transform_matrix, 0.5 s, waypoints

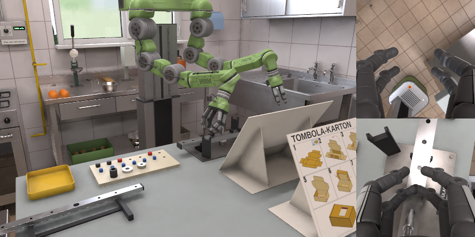R 559 -131 100, 5 -49 -87, -100 -9 -1, 17, tips 18 -16 147, 18 16 147, -18 7 145, -18 -7 145. L 515 423 140, 24 24 -94, 71 -71 0, 57, tips 18 37 146, 18 -36 147, -18 -36 147, -18 37 147. Base. Camera 1503 -951 554, -79 54 -31, 57 82 -1
right matrix: 0.070 -0.996 0.050 0.559 -0.865 -0.086 -0.495 -0.131 0.497 -0.008 -0.868 0.100; gripper: 0.017; thumb: 0.018 -0.016 0.147; index: 0.018 0.016 0.147; middle: -0.018 0.007 0.145; ring: -0.018 -0.007 0.145
left matrix: 0.663 0.709 0.241 0.515 0.668 -0.705 0.239 0.423 0.339 0.002 -0.941 0.140; gripper: 0.057; thumb: 0.018 0.037 0.146; index: 0.018 -0.036 0.147; middle: -0.018 -0.036 0.147; ring: -0.018 0.037 0.147
base: 0.000 0.000 0.000

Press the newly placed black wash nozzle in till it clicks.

right matrix: 0.073 -0.996 0.044 0.558 -0.864 -0.086 -0.497 -0.132 0.499 -0.002 -0.867 0.090; middle: -0.018 -0.005 0.142; ring: -0.018 0.003 0.141
left matrix: 0.663 0.709 0.240 0.516 0.667 -0.705 0.240 0.423 0.339 0.001 -0.941 0.139; gripper: 0.058
